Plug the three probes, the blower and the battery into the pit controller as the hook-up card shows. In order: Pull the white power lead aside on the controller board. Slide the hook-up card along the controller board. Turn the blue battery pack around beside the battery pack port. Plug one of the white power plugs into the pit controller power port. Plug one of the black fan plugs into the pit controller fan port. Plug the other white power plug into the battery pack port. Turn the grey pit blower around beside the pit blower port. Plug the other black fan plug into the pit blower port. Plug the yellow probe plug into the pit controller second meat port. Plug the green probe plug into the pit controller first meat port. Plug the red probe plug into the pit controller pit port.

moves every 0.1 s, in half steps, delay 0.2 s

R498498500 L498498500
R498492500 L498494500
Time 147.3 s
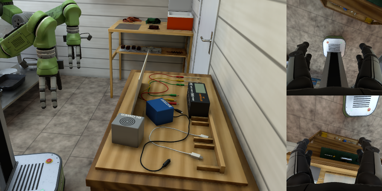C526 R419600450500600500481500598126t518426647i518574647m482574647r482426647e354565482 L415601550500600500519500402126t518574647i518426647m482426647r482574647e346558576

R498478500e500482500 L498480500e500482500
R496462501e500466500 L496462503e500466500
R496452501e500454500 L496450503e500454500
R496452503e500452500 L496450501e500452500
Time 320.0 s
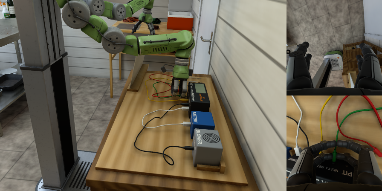C526 R544622498494598480500520598000t518500630i518512630m482511630r482490630e471558497 L502590682488598515591517463126t518574647i518426647m482426647r482574647e460546616

hold
R502498499
hold
hold
hold
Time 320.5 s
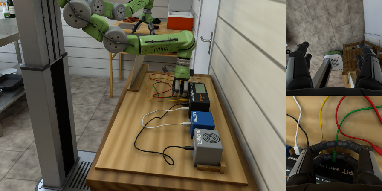C526 R544622498494598480500520598000t518500630i518512630m482511630r482490630e472558497 L502590682488598515591517463126t518574647i518426647m482426647r482574647e460546616

R504498498
R505498497
R510496497
R513496495
R513496495
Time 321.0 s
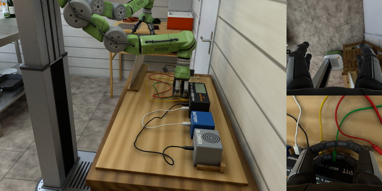C526 R545622498494598480500520598000t518500630i518512630m482511630r482490630e473557497 L502590682488598515591517463126t518574647i518426647m482426647r482574647e460546616

R512496496
R510496497
hold
hold
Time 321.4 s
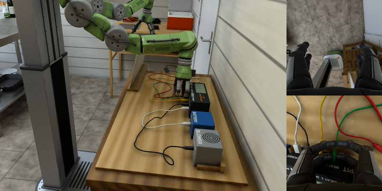C526 R546622498494598480500520598000t518500630i518512630m482511630r482490630e474556497 L502590682488598515591516463126t518574647i518426647m482426647r482574647e460546616

hold
hold
R505498497
R504498498
R501498497
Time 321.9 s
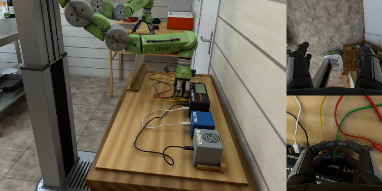C526 R546622498494598480500520598000t518500630i518512630m482511630r482490630e474556497 L502590682488598515591516463126t518574647i518426647m482426647r482574647e460546616

R497498499
R497498499
R496498500
hold
